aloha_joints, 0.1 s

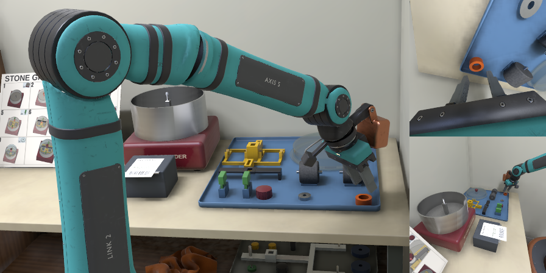R joints 63 -1 118 -8 38 17, 331 -581 818, 11 -41 -90, 97 26 0, 40. Camera -726 -94 1369, 93 -13 -34, -17 -98 -11
[1.105, -0.013, 2.065, -0.143, 0.660, 0.297, 0.37]

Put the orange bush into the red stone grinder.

[1.104, -0.009, 2.072, -0.146, 0.648, 0.300, 0.37]
